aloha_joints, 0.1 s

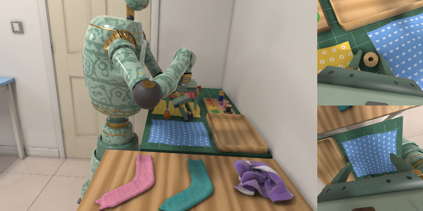R joints 52 59 -46 138 128 -137 30, 341 -250 163, 1 0 -100, -100 0 -1, 110. L joints 36 18 -70 114 38 -93 -111, 403 -31 22, 48 -33 -82, -57 -82 -1, 47. Torso joints 309. Base. Camera 270 -1186 521, -3 93 -36, 100 5 4
[0.628, 0.310, -1.220, 1.985, 0.658, -1.631, -1.935, 0.42, 0.901, 1.022, -0.802, 2.410, 2.226, -2.394, 0.522, 1.00, 0.309, 0.000, 0.000, 0.000]

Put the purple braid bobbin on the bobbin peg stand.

[0.630, 0.309, -1.219, 1.985, 0.661, -1.633, -1.935, 0.40, 0.900, 1.022, -0.802, 2.409, 2.226, -2.394, 0.522, 1.00, 0.309, 0.000, 0.000, 0.000]
